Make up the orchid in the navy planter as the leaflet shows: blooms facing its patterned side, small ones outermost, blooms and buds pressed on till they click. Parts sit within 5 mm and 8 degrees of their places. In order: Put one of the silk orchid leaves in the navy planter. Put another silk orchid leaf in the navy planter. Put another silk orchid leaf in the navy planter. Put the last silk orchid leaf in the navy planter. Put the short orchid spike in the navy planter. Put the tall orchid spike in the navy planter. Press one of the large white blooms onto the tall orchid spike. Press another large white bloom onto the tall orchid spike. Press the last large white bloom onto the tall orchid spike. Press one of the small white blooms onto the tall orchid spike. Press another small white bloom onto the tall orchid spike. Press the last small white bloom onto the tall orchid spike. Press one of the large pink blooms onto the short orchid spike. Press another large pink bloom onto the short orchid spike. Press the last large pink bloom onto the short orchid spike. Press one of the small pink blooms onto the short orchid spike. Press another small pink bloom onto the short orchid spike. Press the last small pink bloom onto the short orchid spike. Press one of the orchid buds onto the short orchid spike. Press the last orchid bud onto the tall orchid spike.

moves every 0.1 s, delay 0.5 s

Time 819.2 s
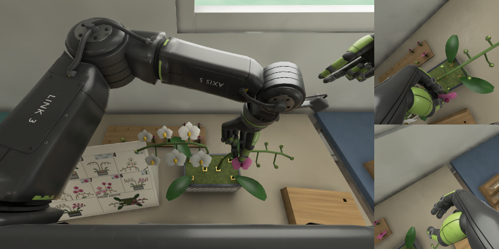C554 R590562332445583498575550544025t515527624i523567625m506567625r490540566l479539560e628537257 L536596292496584445511446417000t515463624i524449626m506447625r490459561l478460555e464535310 E500554

L497504498
L497504499e502509501
L498506499e501515502
L499506499e501516502
L499504499e501509501
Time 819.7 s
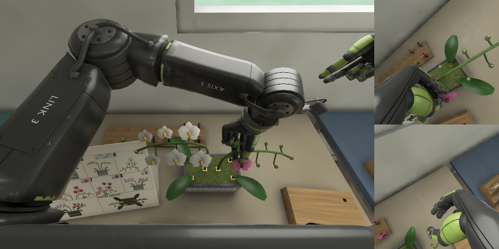C554 R590562332445583498574550544025t515527624i523567625m506567625r490540566l479539560e628537257 L536598292496585447511447416000t515463624i524449626m506447625r490459561l478460555e465535310 E500554

hold
hold
hold
L499501499t500493498i499504499m500503498
L499503499t501486495i498507497m500507496
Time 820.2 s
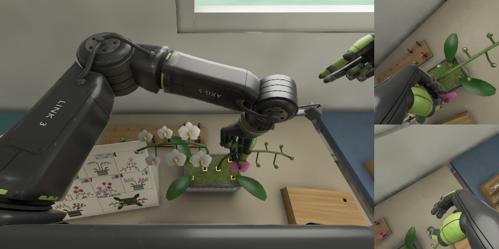C554 R590562332445583498574550544025t515527624i523567625m506567625r490540566l479539560e628537257 L536602291496584447511447416000t515463624i524449625m506447625r490459561l478460555e464541311 E500554

L499505499t502478491i497511496m499510494r499499498l500500498
L499507499t503475490i497511496m499510495
L499508499t504474489r500499497l501499498
L498510499t504475489i497508496m500507496r500499497l501499498e503511500
L498512500t504475490i496510496m499507496e503513500
Re500498498 L498512500m499507496l500499498e502510501
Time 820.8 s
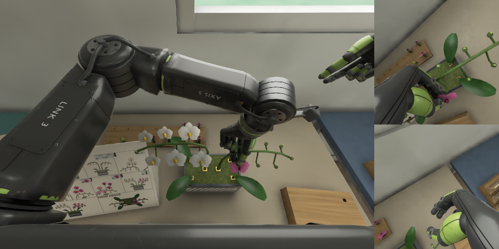C554 R590562332445583498574550544025t515527624i523567625m506567625r490540566l479539560e628537257 L536602291496585447511447416000t514463624i524450625m506448625r490459561l478460555e464542311 E500554

hold
hold
L497506500
L497502500
L497498500
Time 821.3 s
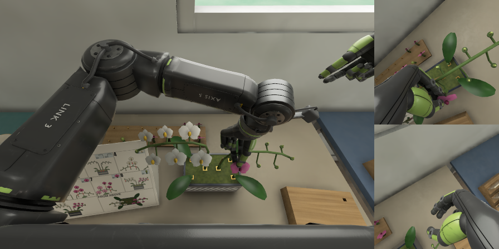C554 R590562332445583498575550544025t515527624i523567625m506567625r490540566l479539560e629537258 L536603292497584446510447416000t513466624i523454624m506452623r490457557l479459552e465544312 E500554

L497494500
L496492500500500499500t505475490i498510495m500508495
L496492500t504477491i497512494m500510494
L496494499500500499500
hold
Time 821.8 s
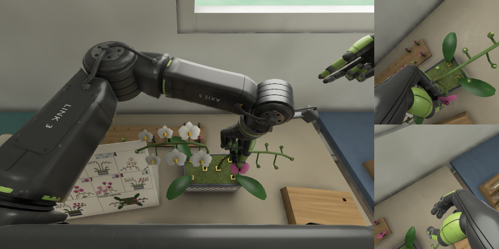C554 R590562332445583498574550544025t515527624i523567625m506567625r490540566l479539560e628537258 L536604292496584446511447416000t512466624i522454624m505453623r490457556l478458551e465544312 E500554

hold
Lm499508495
Lm498510494
L499502499m498509495
L499505499
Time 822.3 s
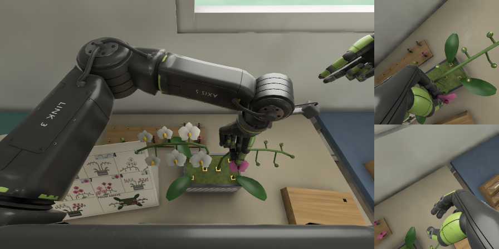C554 R590562332445583498574550544025t515527624i523567625m506567625r490540566l479539560e628537257 L535601292497584446510447416000t512463624i518451625m507450624r490457556l478458551e463543311 E500554

L499506499i501513494m498510494
L499505499t504483494i502513494m500508495
L499503499t501494498i500504498m501503498
Lt499500499i493498500m502498500
Lt499502500i494496501m501496501
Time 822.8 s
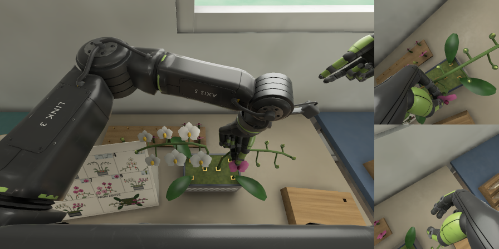C554 R590562332445583498574550544025t515527624i523567625m506567625r490540566l479539560e628537257 L535601292497584446510447416000t512464624i518452624m507451623r490457556l478458551e462543312 E500554

Lt500503500i496494501m501494501
Lt501506500i500485502m501489502r500501502l500502504
Lt502505500i502487501r500502507l500501503
Lt502500500i504492500m500493501r500502506l501502506
Li504497500r500501503l500500503
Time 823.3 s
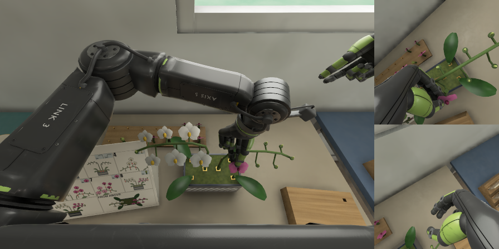C554 R590562332445583498574550544025t515527624i523567625m506567625r490540566l479539560e628537257 L535603292497584446510446416000t513466624i520452624m505451623r490457556l478458551e463544312 E500554

Lr500500502l500500503
L499498500i503500500r500500502l500500502
L499492503
L499485508r500500502
L500476512500496499500r500500502l500501501
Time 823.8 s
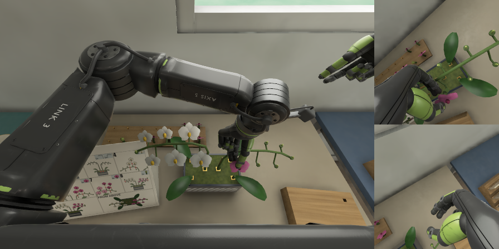C554 R590562332445583498574550544025t515527624i523567625m506567625r490540566l479539560e628537257 L535604292497584446510447416018t514472624i519439626m506439625r490459561l478459554e463544312 E500554

L501467514499491498500
L502459516499483496500e494471497
L503454517499475495500l501500501e493471496
L503456518498469494500e494480497
L501463518497467494500e493489499
